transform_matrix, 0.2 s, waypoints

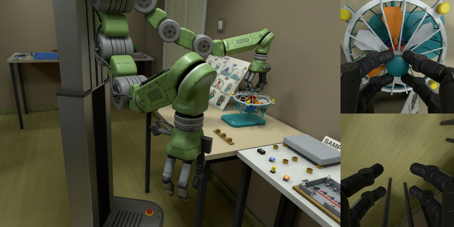R 352 -519 154, 0 0 -100, 34 94 0, 35, tips 19 -26 146, 18 25 147, -18 25 147, -18 -25 146. L 636 332 178, -4 -1 -100, -93 -36 4, 10, tips 18 14 146, 18 -12 146, -18 -12 146, -18 14 146. Base. Camera 373 -1008 516, -11 93 -36, 99 14 5
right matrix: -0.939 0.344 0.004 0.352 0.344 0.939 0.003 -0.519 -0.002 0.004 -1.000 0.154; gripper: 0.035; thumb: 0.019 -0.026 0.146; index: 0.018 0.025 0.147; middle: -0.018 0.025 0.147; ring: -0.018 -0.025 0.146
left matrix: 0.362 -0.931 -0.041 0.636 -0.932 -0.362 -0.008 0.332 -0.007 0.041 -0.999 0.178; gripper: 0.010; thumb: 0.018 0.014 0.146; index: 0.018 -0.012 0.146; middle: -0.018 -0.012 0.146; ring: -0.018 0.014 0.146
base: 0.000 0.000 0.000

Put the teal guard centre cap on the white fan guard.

right matrix: -0.939 0.344 0.004 0.352 0.344 0.939 0.004 -0.519 -0.003 0.005 -1.000 0.154; index: 0.018 0.026 0.147; middle: -0.018 0.026 0.147
left matrix: 0.362 -0.931 -0.042 0.636 -0.932 -0.362 -0.008 0.331 -0.007 0.042 -0.999 0.178; gripper: 0.012; thumb: 0.018 0.016 0.146; index: 0.018 -0.014 0.146; middle: -0.018 -0.013 0.146; ring: -0.018 0.015 0.146
